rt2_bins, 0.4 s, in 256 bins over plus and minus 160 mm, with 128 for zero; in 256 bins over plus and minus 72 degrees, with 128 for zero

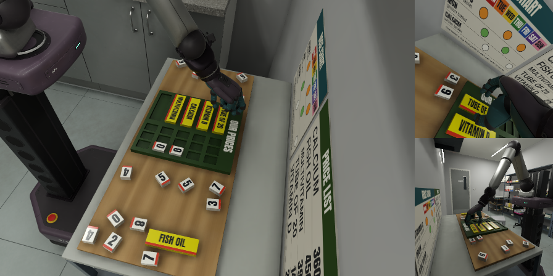R 607 87 67, 0 1 -100, 100 -6 0, 47, tips 15 16 124, 24 78 125, 6 78 126, -10 41 61, -22 40 55. Base. Camera 642 -515 682, -8 61 -79, 97 22 7

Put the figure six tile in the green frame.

0 132 160 128 128 128 114 130 128 128 128 128 128 128 128 128 128 128 128 131 128 127 129 128 128 128
